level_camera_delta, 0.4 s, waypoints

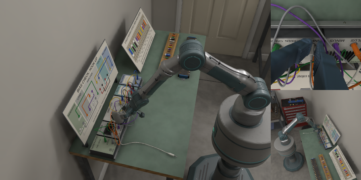R -140 1260 929, -45 89 10, -49 -16 -86, 10. Base. Camera 1328, -4 73 68, 100 5 0

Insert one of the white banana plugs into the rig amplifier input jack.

R501498500500499501515 B500500500
